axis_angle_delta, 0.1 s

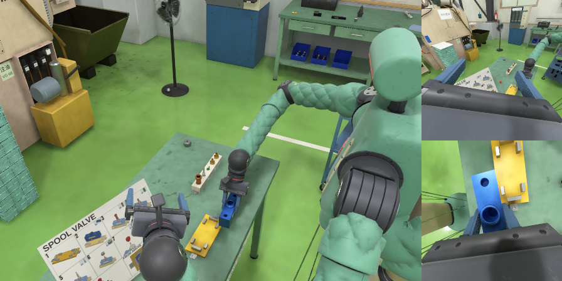R 510 14 90, -4 44 -90, 100 7 0, 44. L 534 459 566, 59 -78 -19, -80 -54 -27, 110. Base. Camera 174 921 1169, 34 -72 -60, -90 -43 1

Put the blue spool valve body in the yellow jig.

right position: -0.1 5.2 0.3; rotation: 0.21 0.03 -0.98 2.1; gripper: 3.4
left position: -0.1 -0.1 0.0; rotation: 0.70 -0.71 -0.02 0.1
base: 0.0 0.0 0.0
